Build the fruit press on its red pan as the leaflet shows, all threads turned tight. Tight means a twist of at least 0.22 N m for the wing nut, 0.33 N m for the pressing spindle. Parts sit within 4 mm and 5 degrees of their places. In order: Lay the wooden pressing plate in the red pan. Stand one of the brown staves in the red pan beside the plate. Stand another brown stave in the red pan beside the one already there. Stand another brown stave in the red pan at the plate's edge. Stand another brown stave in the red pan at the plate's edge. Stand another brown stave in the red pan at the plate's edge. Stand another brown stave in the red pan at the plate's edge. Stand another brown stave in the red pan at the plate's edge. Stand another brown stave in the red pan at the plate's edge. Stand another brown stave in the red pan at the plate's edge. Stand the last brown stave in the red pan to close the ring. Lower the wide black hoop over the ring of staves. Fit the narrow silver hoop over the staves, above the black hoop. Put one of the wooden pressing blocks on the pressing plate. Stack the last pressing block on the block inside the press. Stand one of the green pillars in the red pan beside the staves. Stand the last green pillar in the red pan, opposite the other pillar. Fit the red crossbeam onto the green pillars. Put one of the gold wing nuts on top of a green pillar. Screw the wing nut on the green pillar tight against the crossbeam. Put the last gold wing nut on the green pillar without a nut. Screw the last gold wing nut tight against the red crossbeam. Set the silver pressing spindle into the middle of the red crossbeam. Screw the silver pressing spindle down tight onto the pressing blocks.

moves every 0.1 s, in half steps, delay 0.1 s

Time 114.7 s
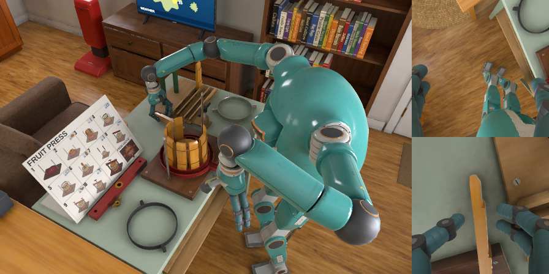C546 R451773556517598494568493573039t500471645i512528647m488528646e509696584 L519689379500600501451500587126t500575645i512426647m488426647e582655346

hold
hold
Rt500505500i500495500m500495500
hold
Rt500505500i500495500
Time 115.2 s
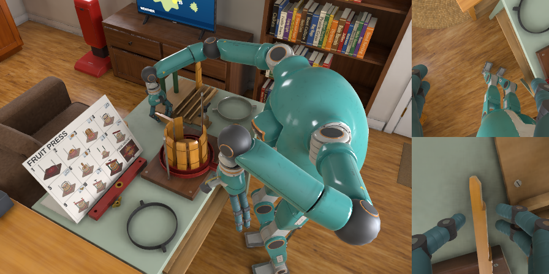C546 R451774556517598494568493573034t500474645i512526647m488525646e509696584 L519689379500600501451500587126t500575645i512426647m488426647e582655346

Rt500505500i500495500m500495500
Rt500504500i500495500
Rt500504500i500495500m500495500
Rt500504500i500495500m500495500
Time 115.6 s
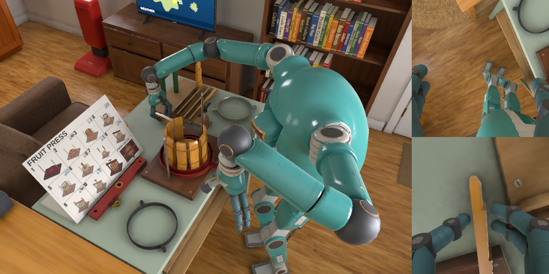C546 R451774556517598494568493573024t500479645i512521647m488521646e509696584 L519689379500600501451500587126t500575645i512426647m488426647e582655346

Rt500504500i500495500m500495500
Rt500504500i500495500m500495500
Rt500504500i500495500m500495500
Rt500499500i500495500m500495500
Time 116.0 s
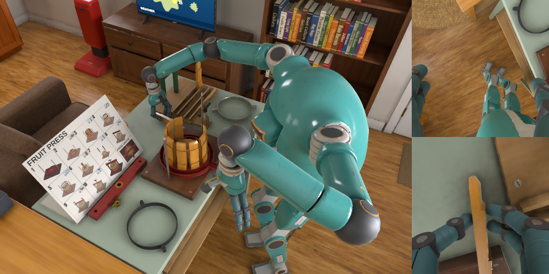C546 R451774556517598494568493573014t500484645i512514647m488515647e509696584 L519689379500600501451500587126t500575645i512426647m488426647e582655346

Rt500506498i500496498m500496498
Rt500517493i500489495m500489495
Rt500527486i500482491m500482491
Rt500527485i500480491m500480491
Rt500527485i500479490m500479490
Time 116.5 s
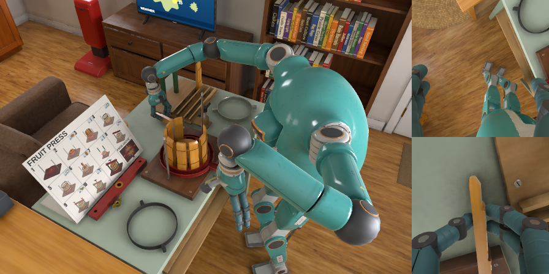C546 R451774556517598494568493573010t500486645i512513646m488513646e509696584 L519689379500600501451500587126t500575645i512426647m488426647e582655346

Rt500526486
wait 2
R500476500
R502450496
R511428478
